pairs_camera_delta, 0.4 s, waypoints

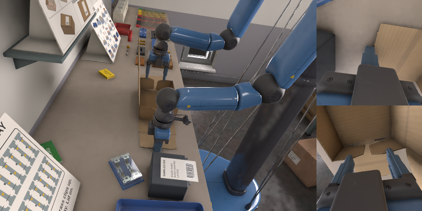R -13 -145 1091, -16 79 59, -99 -11 -12, 76. L -4 158 815, -15 79 59, -6 -61 79, 0. Base. Camera 623, 15 -79 -59

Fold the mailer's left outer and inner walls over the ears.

R: position x=+0 y=+4 z=+3 rotation rx=+0.0 ry=+0.3 rz=-0.5 grip=+1 | L: position x=+2 y=-23 z=-10 rotation rx=+0.2 ry=+0.1 rz=-0.1 | base forward=+0 left=+0 turn_left=+0.0
